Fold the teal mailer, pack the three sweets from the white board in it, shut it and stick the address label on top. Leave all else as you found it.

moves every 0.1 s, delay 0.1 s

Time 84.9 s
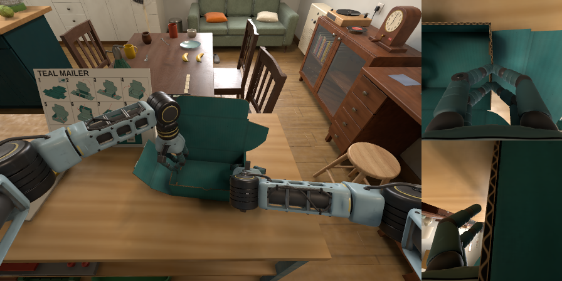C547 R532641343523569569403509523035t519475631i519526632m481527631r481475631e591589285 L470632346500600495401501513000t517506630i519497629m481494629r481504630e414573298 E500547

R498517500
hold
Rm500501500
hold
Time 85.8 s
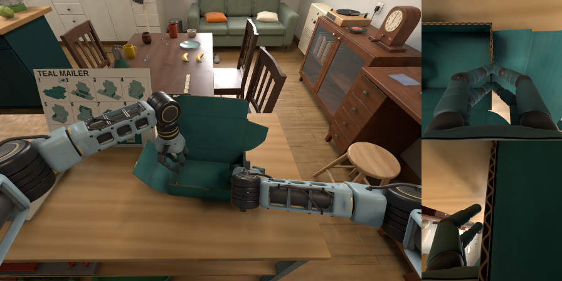C547 R531642342520570568403507521033t519475631i519524631m481526631r481475631e591589285 L470632346500600495401501513000t517506630i519497629m481494629r481504630e414573298 E500547

R502492498509503494500i500497499
R501490498508503494500i500497499
R501490500506503495500
R501494501m500498499
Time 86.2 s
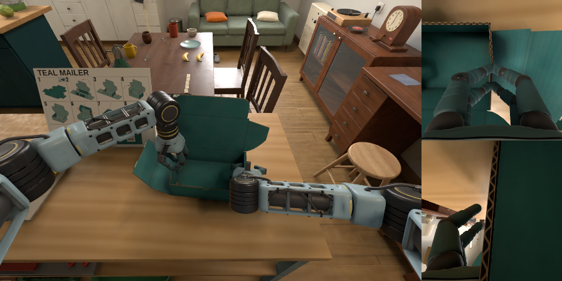C547 R532639341525566571403510524035t519475631i519526631m481527632r481475631e591589285 L470632346500600494401501513000t517506630i519497629m481494629r481504630e414573297 E500547

R501500501i500495499m500497499
R501505501m500496499
R501509501501501499500i500494498m500495499
R502511501
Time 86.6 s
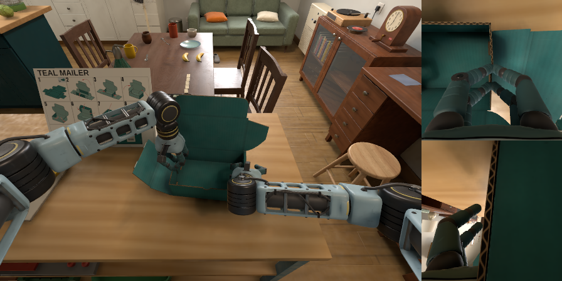C547 R532639341527564572404512525036t519475631i519527631m481528631r481475631e590589285 L470632346500600495401501513000t517506630i519497629m481494629r481504630e414573297 E500547

R501512501i500493498m500494499
R501514501i500493499
R501515501i500493499m500494499
R502516501i500493499
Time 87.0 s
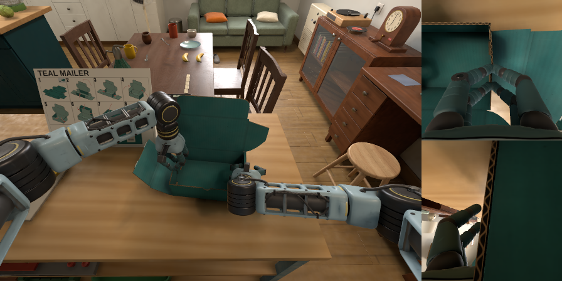C547 R532640342526565571404511525034t519475631i519526631m481526631r481475631e590590285 L470632346500600495401501513000t517506630i519497629m481494629r481504630e415573298 E500547

R501517502i500493499m500494499
R501517502
hold
hold
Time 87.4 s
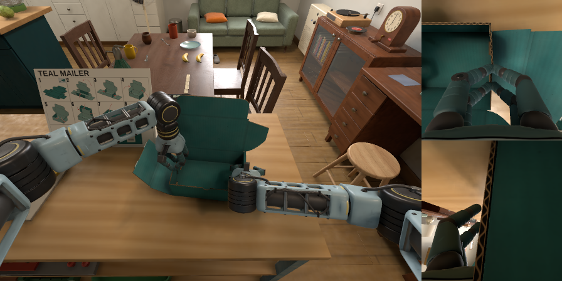C547 R531641342524568570403510524033t519475631i519524631m481525631r481475631e590590286 L470632347500600495401501513000t517506630i519497629m481494629r481504630e415573298 E500547

hold
hold
R502510502t500504500i500498500m500498499r500505500e493504502
R502506502507502496500i500500501m500499500
R501503501507501496500t500504500m500499500r500505500
